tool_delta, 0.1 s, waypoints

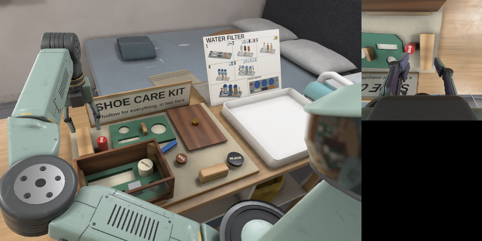R -267 486 523, 1 100 -1, -91 1 -40, 60. Base. Camera 1458, 4 65 76, 100 -6 0

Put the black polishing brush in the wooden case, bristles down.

R465515537499498500500 B500500500
